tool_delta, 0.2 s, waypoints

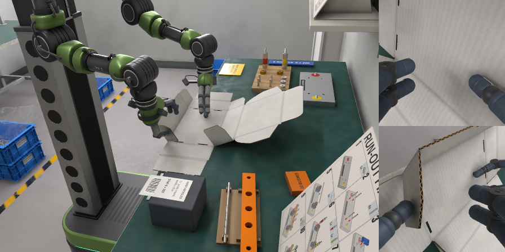R -101 526 923, 33 71 62, 33 -71 62, 56, tips 0 -38 145, 12 36 146, -12 36 146. L 18 576 1065, -6 75 -66, 7 67 74, 55, tips 0 37 145, 12 -35 147, -12 -35 147. Base. Camera 1417, -3 51 86, 100 7 0

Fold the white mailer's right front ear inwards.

R495530519500500500499t500501500i500500500m500500500 L502508505500500500525t500526499i500500500m500500500 B500500500
